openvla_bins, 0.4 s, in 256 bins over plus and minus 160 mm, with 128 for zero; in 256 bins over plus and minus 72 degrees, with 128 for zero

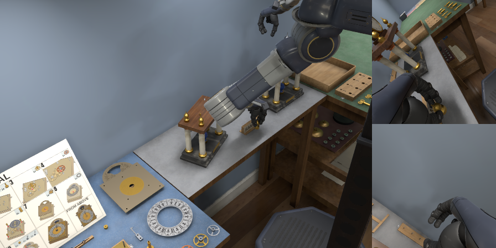R 349 -391 1630, 7 77 64, -68 -43 59, 28, tips 15 25 125, 24 68 125, 6 68 125, -10 40 66, -21 39 59. L 290 -8 1558, 6 77 63, -69 49 -53, 10, tips 16 -33 124, 24 -58 126, 7 -58 125, -10 -40 60, -21 -40 54. Base. Camera 1889, -7 -77 -63

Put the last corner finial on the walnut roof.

128 128 128 128 128 128 74 128 128 128 128 128 128 128 128 128 128 128 128 128 128 128 81 76 112 126 107 111 0 128 128 128 128 128 128 128 128 128 128 127 127 128 127 126 128 128 128
